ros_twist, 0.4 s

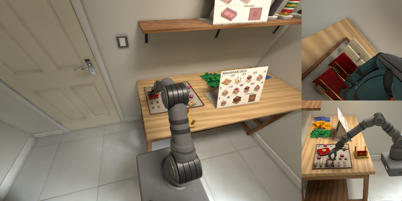R 615 -24 58, 0 0 -100, 100 -3 0, 0, tips 13 33 104, 18 45 105, 3 46 105. Base. Camera 17 141 681, 65 -15 -75, -23 -97 0

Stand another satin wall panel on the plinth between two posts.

twist: {linear: {x: -0.029, y: -0.022, z: 0.070}, angular: {x: 0.00, y: 0.00, z: 0.17}}
gripper: {position: 0.000}
thumb: {thumb_x: 0.000, thumb_y: 0.000, thumb_z: 0.000}
index: {index_x: 0.000, index_y: 0.000, index_z: 0.000}
middle: {middle_x: 0.000, middle_y: 0.000, middle_z: 0.000}
cmd_vel: {linear: {x: 0.000, y: 0.000}, angular: {z: 0.000}}
